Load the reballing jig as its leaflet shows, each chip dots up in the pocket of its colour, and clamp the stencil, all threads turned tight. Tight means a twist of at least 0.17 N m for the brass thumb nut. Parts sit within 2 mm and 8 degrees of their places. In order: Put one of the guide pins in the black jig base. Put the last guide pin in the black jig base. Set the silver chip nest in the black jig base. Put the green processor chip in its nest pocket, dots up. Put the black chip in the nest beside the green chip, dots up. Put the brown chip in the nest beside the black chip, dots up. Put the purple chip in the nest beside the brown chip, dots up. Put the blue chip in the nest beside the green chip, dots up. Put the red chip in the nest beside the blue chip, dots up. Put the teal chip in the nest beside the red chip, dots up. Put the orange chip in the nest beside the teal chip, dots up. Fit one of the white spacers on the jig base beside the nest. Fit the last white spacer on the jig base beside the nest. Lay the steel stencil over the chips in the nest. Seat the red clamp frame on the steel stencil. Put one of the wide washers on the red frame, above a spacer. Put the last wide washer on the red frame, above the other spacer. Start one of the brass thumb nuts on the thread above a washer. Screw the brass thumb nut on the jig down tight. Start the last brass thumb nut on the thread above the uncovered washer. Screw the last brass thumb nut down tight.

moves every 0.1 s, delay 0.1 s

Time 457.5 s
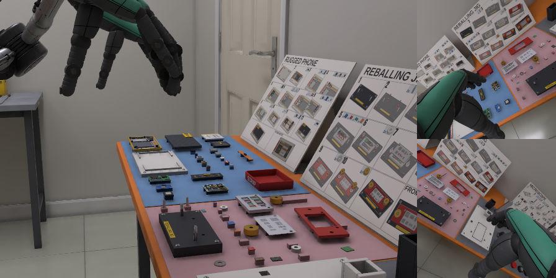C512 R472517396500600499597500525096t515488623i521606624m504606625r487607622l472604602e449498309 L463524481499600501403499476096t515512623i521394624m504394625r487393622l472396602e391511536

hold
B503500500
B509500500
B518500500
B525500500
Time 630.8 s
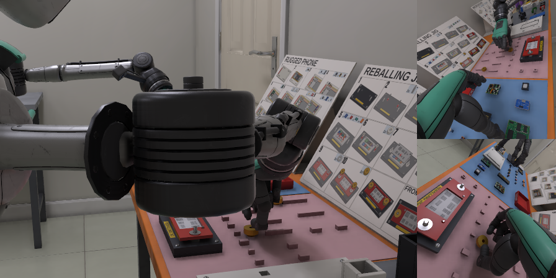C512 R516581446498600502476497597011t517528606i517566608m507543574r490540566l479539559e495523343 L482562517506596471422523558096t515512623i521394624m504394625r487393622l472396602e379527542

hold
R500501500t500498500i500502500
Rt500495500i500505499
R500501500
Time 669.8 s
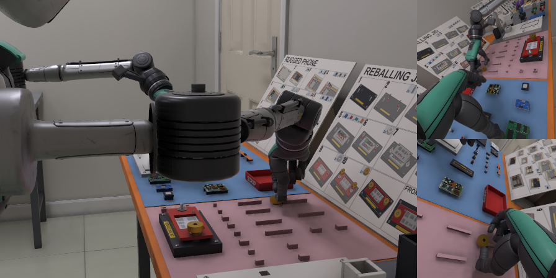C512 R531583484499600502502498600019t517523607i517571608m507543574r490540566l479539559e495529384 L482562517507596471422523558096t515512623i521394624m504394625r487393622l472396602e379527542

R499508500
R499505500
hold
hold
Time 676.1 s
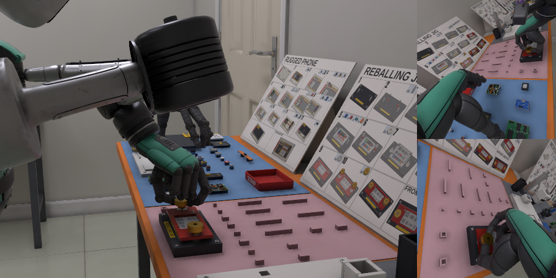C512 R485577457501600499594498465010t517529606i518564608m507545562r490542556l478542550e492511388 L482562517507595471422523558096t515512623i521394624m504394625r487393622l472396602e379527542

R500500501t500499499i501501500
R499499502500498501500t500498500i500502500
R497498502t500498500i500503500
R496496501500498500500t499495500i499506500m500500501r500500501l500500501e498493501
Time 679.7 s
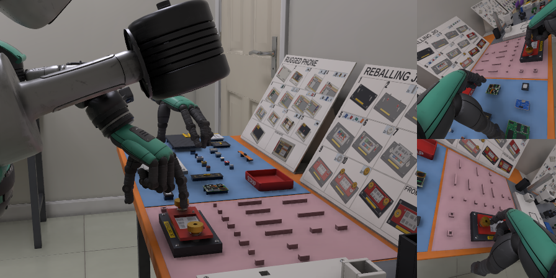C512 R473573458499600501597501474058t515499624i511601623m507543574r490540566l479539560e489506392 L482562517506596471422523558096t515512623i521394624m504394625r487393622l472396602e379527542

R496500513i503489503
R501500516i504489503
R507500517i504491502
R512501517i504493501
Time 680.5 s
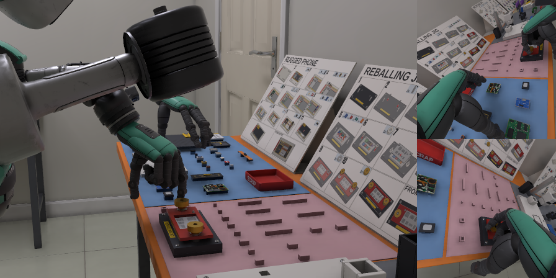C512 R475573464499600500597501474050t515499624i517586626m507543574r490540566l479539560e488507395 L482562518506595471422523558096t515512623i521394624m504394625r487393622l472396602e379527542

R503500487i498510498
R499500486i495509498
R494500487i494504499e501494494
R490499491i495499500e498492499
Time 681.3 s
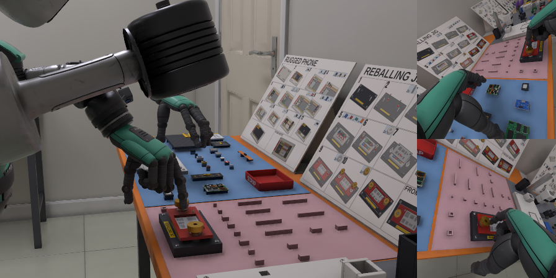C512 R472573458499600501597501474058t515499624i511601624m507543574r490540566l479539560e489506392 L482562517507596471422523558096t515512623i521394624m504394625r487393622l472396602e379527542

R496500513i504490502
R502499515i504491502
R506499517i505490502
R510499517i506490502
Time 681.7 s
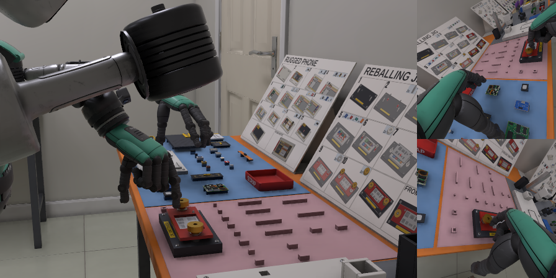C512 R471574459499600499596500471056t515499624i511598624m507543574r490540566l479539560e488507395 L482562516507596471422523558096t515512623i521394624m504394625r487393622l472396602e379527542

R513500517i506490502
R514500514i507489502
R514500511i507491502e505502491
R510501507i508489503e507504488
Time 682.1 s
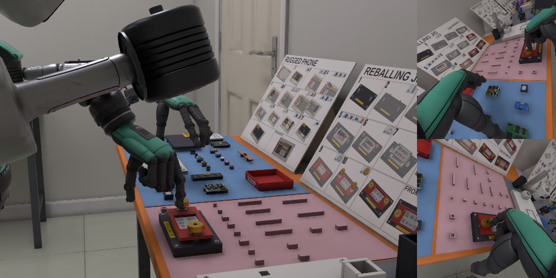C512 R474573459500600499595500468056t515499624i511597624m507543574r490540566l479539560e488507394 L481561516507596472422523558096t515512623i521394624m504394625r487393622l472396602e379527542

R501501496i507485503e506501488
R495499488i503488502e503495490
R492499487i500490501e500492494
R489500491i496489501e499494498
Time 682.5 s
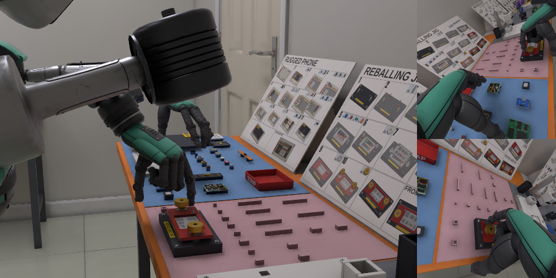C512 R477574460500600501597501474055t515499624i523595626m507543574r490540566l479539560e490507391 L482562518507595471422523558096t515512623i521394624m504394625r487393622l472396602e379527542

R486500496
R485499502i496484502
R486499507i499482502
R490499512i501482502
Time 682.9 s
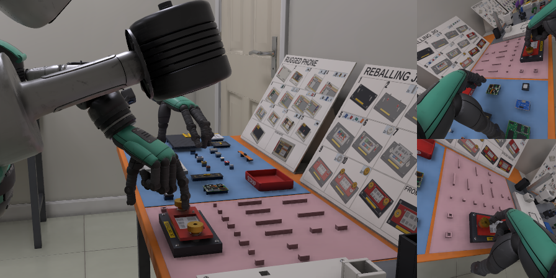C512 R474574457499600500597501474057t515499624i515599625m507543574r490540566l479539560e490506391 L482562517506596471422523558096t515512623i521394624m504394625r487393622l472396602e379527542

R495500515i503488501
R499501509i500502500
R500500502i499510499
Ri499512499
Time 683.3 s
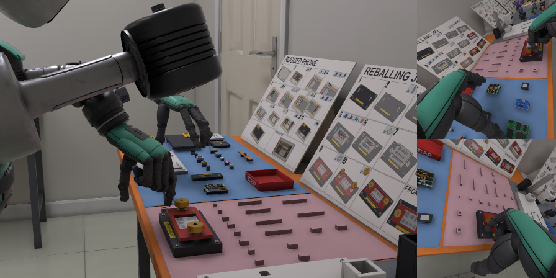C512 R471574462499600500597501475048t515499624i516582627m507543574r490540566l479539560e488507395 L482562518507595471422523558096t515512623i521394624m504394625r487393622l472396602e379527542

Ri499509499
R501500501i499508499
R504500504i499508498
R507499506i499509498
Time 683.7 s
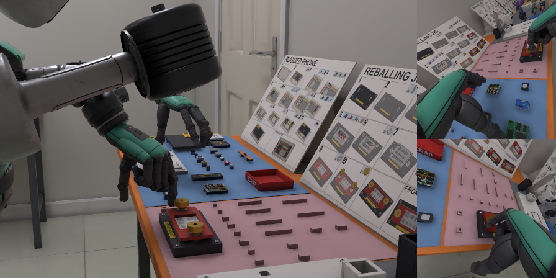C512 R471574462499600501597501475052t515499624i515589626m507543574r490540566l479539560e488507396 L482562517507595471422523558096t515512623i521394624m504394625r487393622l472396602e379527542

R511499506i500511498
R513500503i500513498
R514500498i500515498
R512500492i499515497e506504490
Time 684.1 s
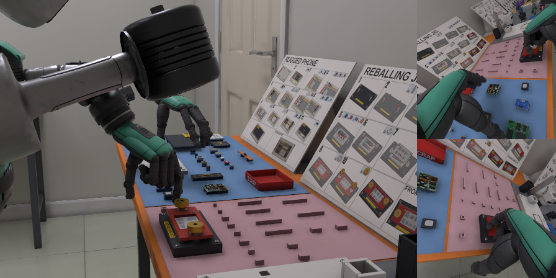C512 R473574464499600501597501475051t515499624i516588626m507543574r490540566l479539560e488507396 L482562518507595471422523558096t515512623i521394624m504394625r487393622l472396602e379527542

R507500488i498511498e508508488
R502500487e508509488
R498500488i499496501
R495499490i500492502
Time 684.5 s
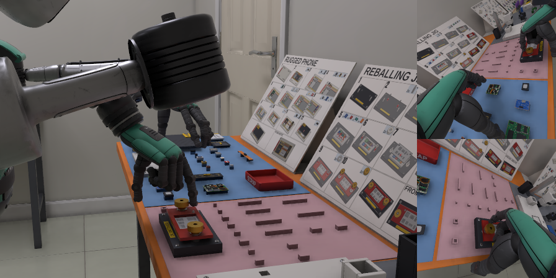C512 R477574460499600501597501475059t515499624i515604624m507543574r490540566l479539560e491510391 L482562517507596471422523558096t515512623i521394624m504394625r487393622l472396602e379527542

R491499494i500492501
R490500497i500493501
R489500502i501493501
R489500506i502492502
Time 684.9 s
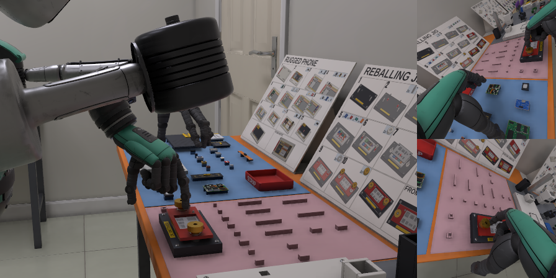C512 R474574457500600501597501474057t515499624i513599624m507543574r490540566l479539560e491510391 L482562517506596471422523558096t515512623i521394624m504394625r487393622l472396602e379527542

R492500511i503491502
R496500514i504490502
R501500516i505492502
R507501517i506495501
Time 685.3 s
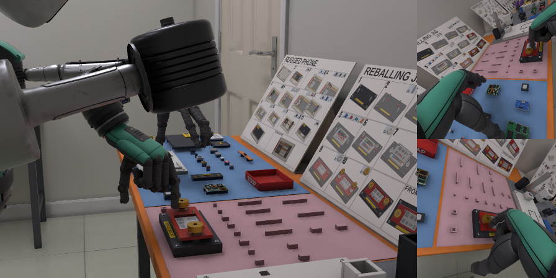C512 R471573459500600500596500473052t515499624i512590625m507543574r490540566l479539560e489511395 L482562517507596471422523558096t515512623i521394624m504394625r487393622l472396602e379527542

R511502511i505503501
R512500503i503505500
R510499497i501506500
R508499494i500506499
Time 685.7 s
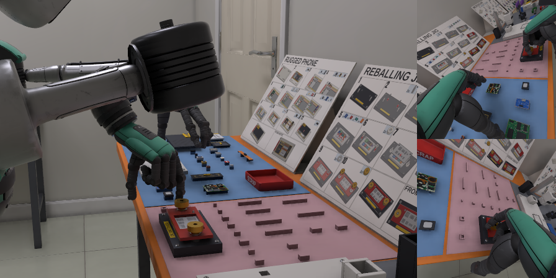C512 R475574464499600501597501475051t515499624i518588627m507543574r490540566l479539560e490511395 L482562518506595471422523558096t515512623i521394624m504394625r487393622l472396602e379527542

R506500490i498508499
R504500487i497509498
R499500486i495507498
R493500487i495502499
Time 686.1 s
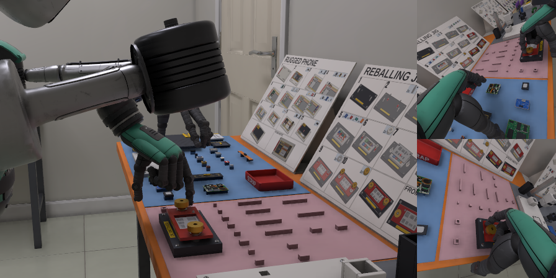C512 R477574461499600501597501475055t515499624i520596626m507543574r490540566l479539560e491511391 L482562518507595471422523558096t515512623i521394624m504394625r487393622l472396602e379527542

R489500492i497499500
R489500497i498496501
R489500502i499494501e497497506
R490500506i500493502
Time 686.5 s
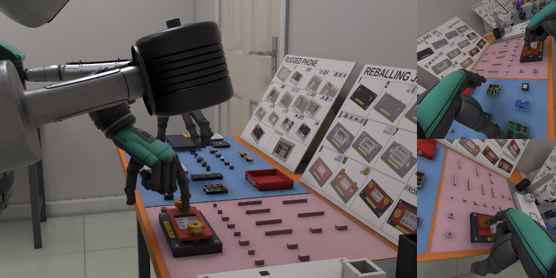C512 R474574457499600501597501475058t515499624i514601624m507543574r490540566l479539560e491511390 L482562517507596471422523558096t515512623i521394624m504394625r487393622l472396602e379527542

R493500510i501491502
R496500513i504490502
R501500516i504491502
R507500517i505493502
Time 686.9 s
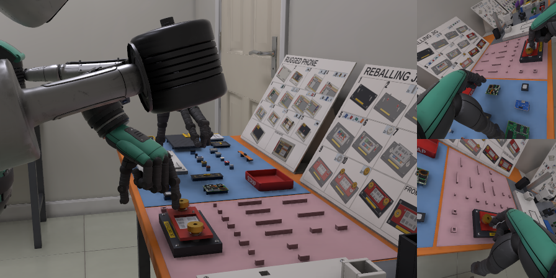C512 R471574459499600500596500472055t515499624i511595625m507543574r490540566l479539560e489511395 L482562517507596471422523558096t515512623i521394624m504394625r487393622l472396602e379527542

R512501516i505496501
R514502507i504504500
R512500498i503507499
R509499493i501508499
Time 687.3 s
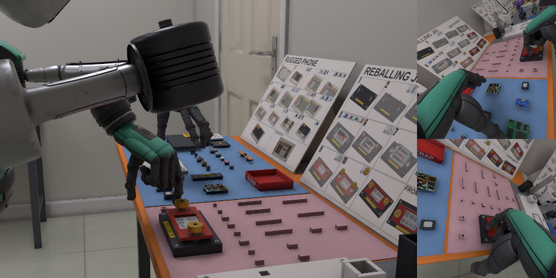C512 R474574464499600500597501474050t515499624i516586626m507543574r490540566l479539560e489511396 L482563518506595471422523558096t515512623i521394624m504394625r487393622l472396602e379527542

R506499490i500509499
R504500487i499511499
R499500486i497509499
R494499487i496503499
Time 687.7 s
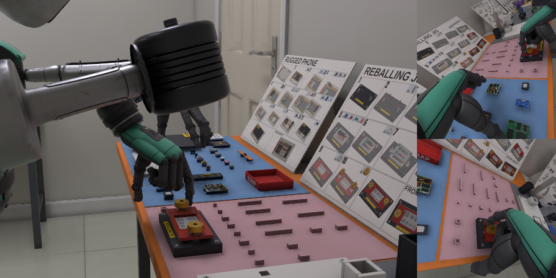C512 R477574461499600501597501475055t515499624i521595626m507543574r490540566l479539560e491511391 L482562518507595471422523558096t515512623i521394624m504394625r487393622l472396602e379527542

R490499492i497499500
R489500497i497496500
R489500502i496494501
R490500506i497492501
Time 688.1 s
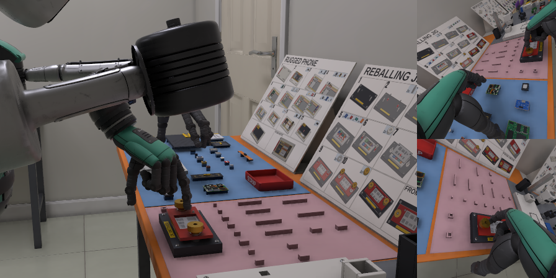C512 R474574457499600501597501475058t515499624i516602624m507543574r490540566l479539560e491511390 L482562517507596471422523558096t515512623i521394624m504394625r487393622l472396602e379527542

R492500510i499490502e494497512
R495500513i503489503
Ri504488503
R500499509
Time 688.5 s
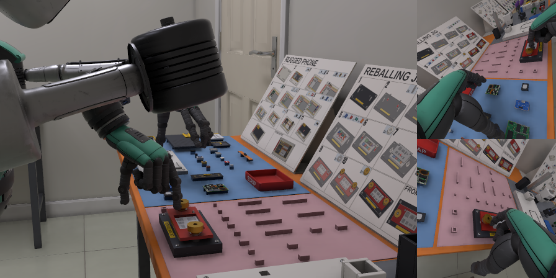C512 R471574459499600500596501473057t515499624i511600624m507543574r490540566l479539560e490511394 L482562517506596471422523558096t515512623i521394624m504394625r487393622l472396602e379527542

Ri505487503
Ri506486503
R499499508
R497497507i507485503
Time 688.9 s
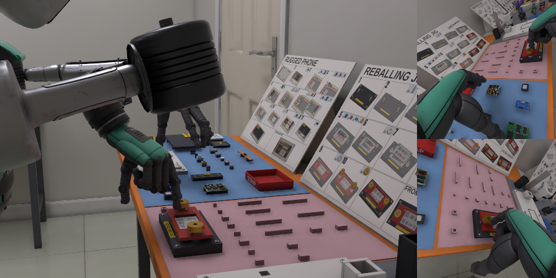C512 R471574459499600500596500471057t515499624i511599624m507543574r490540566l479539560e489511395 L482562517507596471422523558096t515512623i521394624m504394625r487393622l472396602e379527542

R495494507i508485502
R496495507i508486502
Ri502501500
Ri497509499
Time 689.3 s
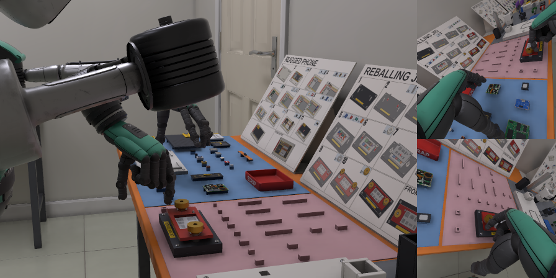C512 R470573461499600501596501473049t515499624i518584626m507543574r490540566l479539560e489510395 L482562518507595471422523558096t515512623i521394624m504394625r487393622l472396602e378527542

Ri497510499
hold
Ri499503499
R500497500500487500500t500504499i499496495
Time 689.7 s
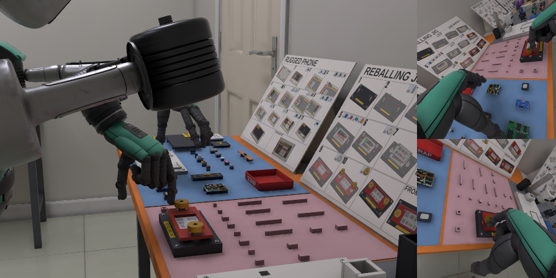C512 R470573461499600501597501475053t515499624i516591626m507543574r490540566l479539560e489510395 L482562517507596471422523558096t515512623i521394624m504394625r487393622l472396602e379527542

R500493500500465500500t500508495i499490487e507483473
R502491499500449500500t501512488i501487483e512482455
R506491498501444500500t501512484i501489487e514491443
R510495497501444501500t501510487i502490494e514503436
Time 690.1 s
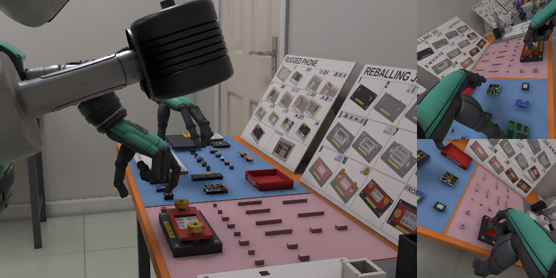C512 R470570461499600500596501528036t516510617i516579611m507543574r490540566l479539560e493505379 L482562517507595471422523558096t515512623i521394624m504394625r487393622l472396602e379527542

R513498497500444500500t501512492i501492498e511512436
R514499497500446500500i501496499e506516444
R514499497501450500500t500502499i501496499e502517455
R513500497501454501500t500504498i501491497m500500498r500500498l500500498
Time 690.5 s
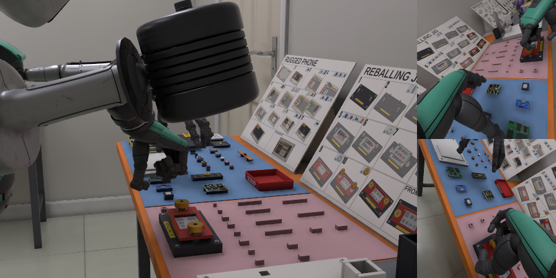C512 R476569460499600499546502589019t517523606i517571607m507543574r490540566l479539560e496510356 L482562517507596471422523558096t515512623i521394624m504394625r487393622l472396602e379527542

R512500498501456501500t500500501i500499500m500500501r500500499l500499500
R512500498501457501500t500502500r499500500
R513500499501457501500r500500501l500500501e504535502
R514502498500455501500e505538513
